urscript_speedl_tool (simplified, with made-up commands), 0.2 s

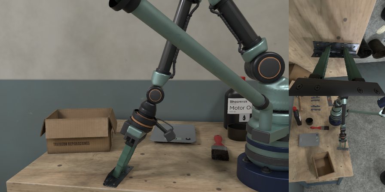R -71 322 665, -42 91 3, -27 -10 -96, 36. Camera 340, 0 17 98, 100 1 0

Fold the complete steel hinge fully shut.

speedl(in_tool([-0.026, -0.010, -0.062, 0.00, 0.00, 0.00]), a=5)
rq_move(139)
